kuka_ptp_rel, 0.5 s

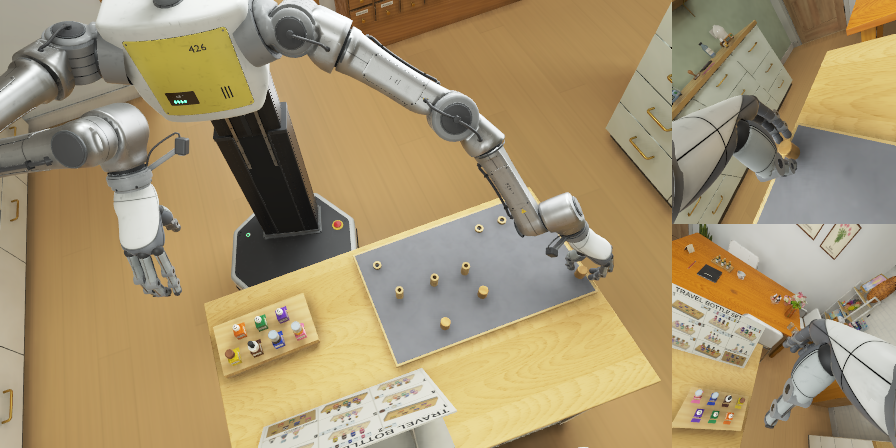R joints 99 42 -65 104 -109 94 -98, 563 11 548, 0 0 -100, 100 0 0, 104, tips 9 -10 133, 25 112 135, 7 113 135, -11 113 131. L joints 26 61 -74 31 68 -17 70, 455 876 39, 1 -1 -100, -44 -90 0, 34, tips 14 -25 134, 26 -75 136, 7 -76 135, -11 -43 71. Torso joints 879. Base. Camera 951 365 1253, -51 -9 -86, 5 99 -13

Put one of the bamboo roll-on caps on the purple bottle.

R: PTP_REL {A1 0.07, A2 -0.02, A3 0.03, A4 -0.08, A5 0.06, A6 0.04, A7 -0.05}
L: PTP_REL {A1 1.05, A2 -1.12, A3 -2.00, A4 -2.42, A5 4.67, A6 0.56, A7 -3.47}
L: GRIP(34.4)
SET_torso({t1 -0.8})
